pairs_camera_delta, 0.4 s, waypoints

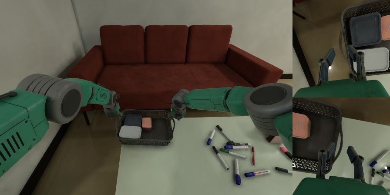R 173 125 823, 1 54 84, 100 1 -2, 37. L -187 119 832, 1 54 84, 100 2 -2, 38. Base. Head 0 36. Camera 1154, 0 -80 -59

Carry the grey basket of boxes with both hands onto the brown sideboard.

R: position x=+0 y=+33 z=+20 rotation rx=+0.7 ry=+0.5 rz=+1.1 | L: position x=+0 y=+33 z=+23 rotation rx=-0.3 ry=+1.1 rz=+0.2 | base forward=+0 left=+0 turn_left=+0.0
